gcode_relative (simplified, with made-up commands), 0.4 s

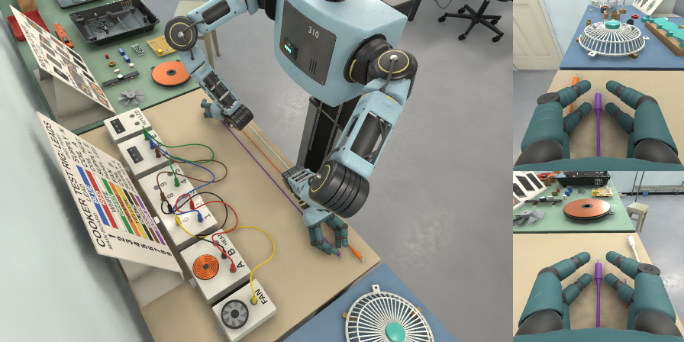R 236 -320 27, 2 -91 -42, -100 -2 0, 20, tips 18 -19 131, 19 18 131, -19 17 131, -19 -18 131. L 222 374 27, -1 91 -42, 100 1 0, 20, tips 18 18 131, 19 -18 131, -19 -18 131, -19 18 131. Base. Camera 664 572 912, -36 -48 -80, -83 55 4

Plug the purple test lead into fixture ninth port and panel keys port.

T2 G91 G1 X0.4 Y0.3 Z0.1 A0.0 B0.0 C0.0 S19.8
